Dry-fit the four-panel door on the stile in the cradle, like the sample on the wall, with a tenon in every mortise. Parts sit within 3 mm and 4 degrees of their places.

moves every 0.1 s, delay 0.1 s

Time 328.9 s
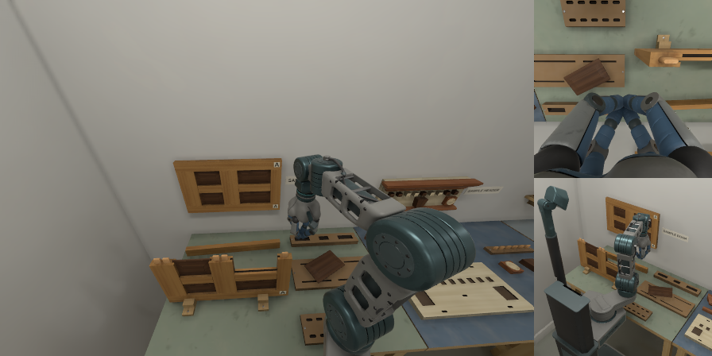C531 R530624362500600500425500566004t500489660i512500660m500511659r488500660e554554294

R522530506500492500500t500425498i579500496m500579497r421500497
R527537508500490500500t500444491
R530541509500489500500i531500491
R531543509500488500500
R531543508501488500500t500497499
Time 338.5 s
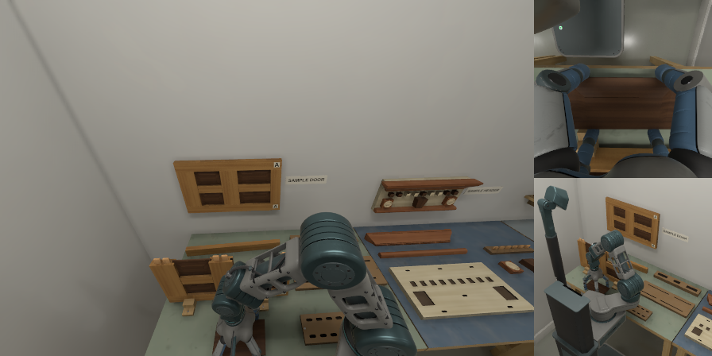C531 R473682305501600500425501566130t500425659i574500659m500574659r428500660e522566300

R458504483i486497501m498485501r516497501e471515496
R460504484i486497501m498485501r516497501
R465505486i486497501m498486501r516497501
R476508491i486497501m498486501r516497501
R488512496i487497501m498486501r516497501
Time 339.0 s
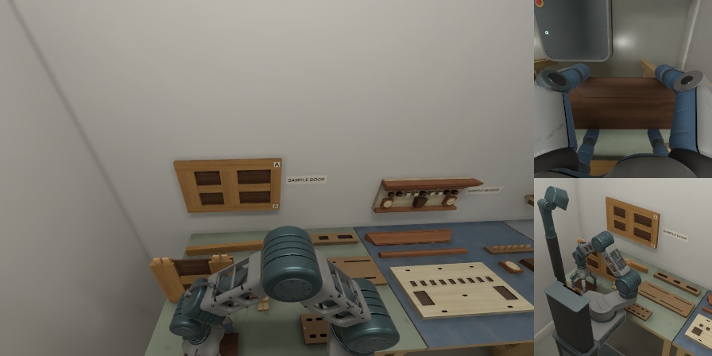C531 R454685298501600500425501566130t500425659i574500659m500574659r428500660e507573298

R497509499i487497501m498486501r516497501
Ri487497501m498486501r516497501
R500500500i487497501m498486501r516496501
Ri487496501m498486501r516496501
Rt500511501i487496501m497486501r516496501
R501501500i487496501m497486501r516496501
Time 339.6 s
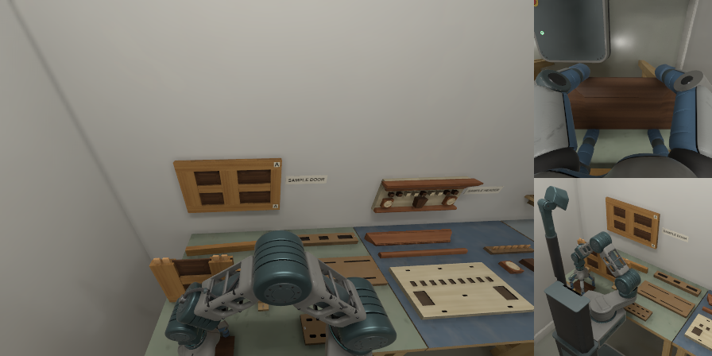C531 R452688298500600500425500566130t500425659i574500659m500574659r428500660e505574298

R501503500i487496501m497486501r516496501
R501505500i487496501m497486501r517496501
R500505500i487496501m497486501r517496501
R500503500i487496501m497486501r517496501
Ri487496501m497486501r516496501
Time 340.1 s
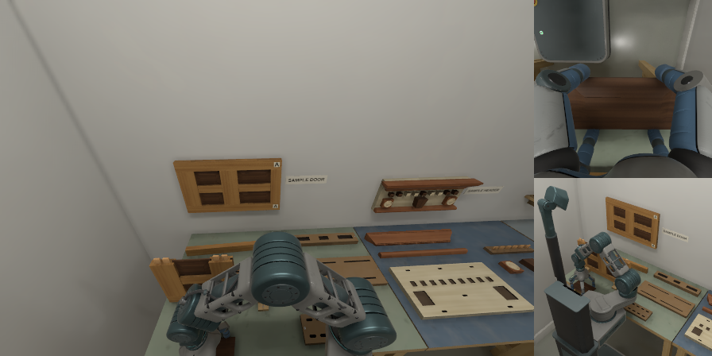C531 R452690298500600500425500566130t500425659i574500659m500574659r428500660e504575298

Ri487496501m497486501r516496501
R500501500i487496501m497486501r517496501
Rt500509501i489497501m498488501r514497501
Rt500504501i495499501m499495501r506499501
Rt500499500i501500500m500501500r499500500
Rt500497500i503500500m500503500r497500500
Rt500496500i505500500m500504500r495500500
Rt500488500i512500500m500512500r487500500
Rt500488499i513500499m500514499r483500498
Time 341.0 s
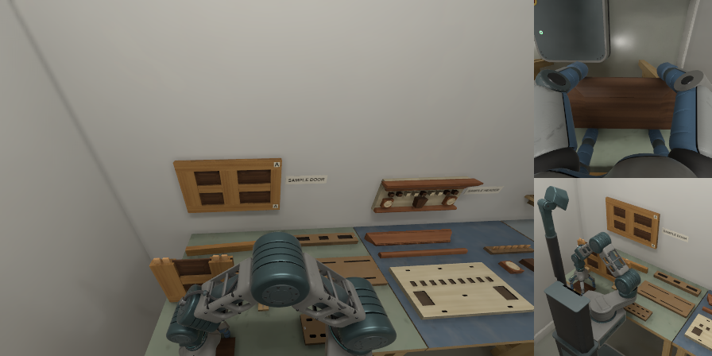C531 R452690298500600500425500566148t500415659i583500659m500583659r419500660e504575298

Rt500492499i509500499m500514498r483500497
Ri504500498m500510497r487500496
Rm500507498r497500499
Rm500500499r503500500
Rm500496501r506500501
Rm500495501
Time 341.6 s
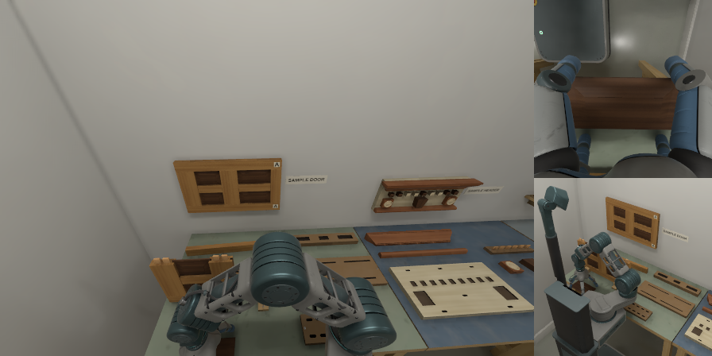C531 R453690298500600500425500566161t500411658i589500657m500593657r409500658e504575298

R500495500
R500489500
R500482500m500499500
R500478500
R500478500
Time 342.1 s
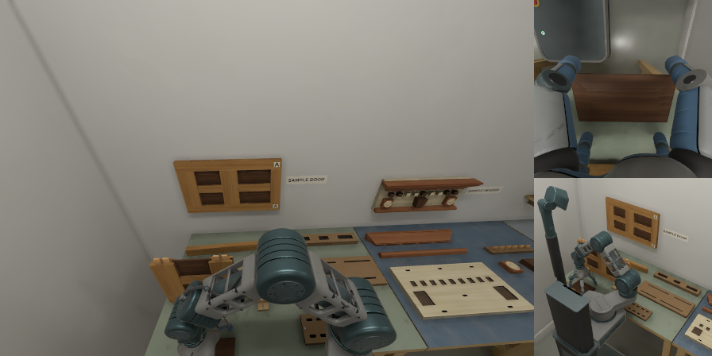C531 R452683298500600500425500566160t500410658i589500657m500590657r411500658e508572298

R500480500
R500487500
hold
hold
hold
hold
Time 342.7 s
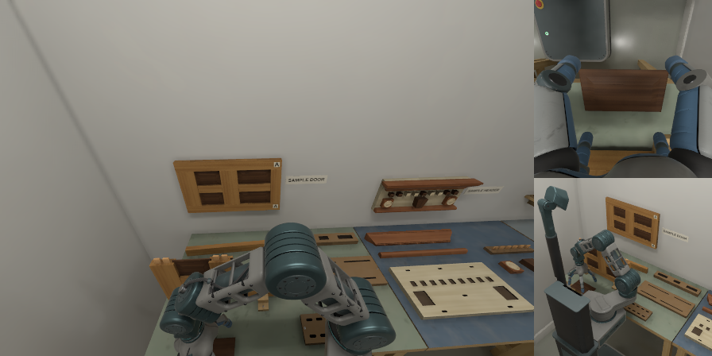C531 R453677298500600500425500566160t500410658i589500657m500589657r411500658e510569298

Re496495502
Re491489504
Re489487504
R500500500e490490502
Re492491501
